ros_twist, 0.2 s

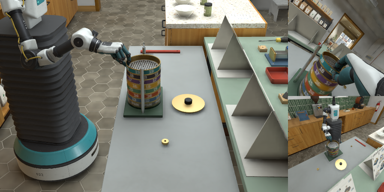R 624 -336 209, 54 3 -84, 84 0 54, 0, tips 14 38 124, 23 54 125, 6 54 125, -10 43 56, -22 42 51. Base. Camera 977 -1625 878, -18 83 -54, 98 20 -2

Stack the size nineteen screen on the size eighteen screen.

twist: {linear: {x: 0.000, y: 0.000, z: 0.005}, angular: {x: 0.00, y: 0.00, z: 0.00}}
gripper: {position: 0.002}
thumb: {thumb_x: -0.005, thumb_y: -0.056, thumb_z: 0.015}
index: {index_x: 0.005, index_y: 0.036, index_z: 0.010}
middle: {middle_x: 0.001, middle_y: 0.036, middle_z: 0.015}
ring: {ring_x: 0.000, ring_y: 0.000, ring_z: 0.000}
little: {little_x: 0.000, little_y: 0.000, little_z: 0.000}
cmd_vel: {linear: {x: 0.000, y: 0.000}, angular: {z: 0.00}}
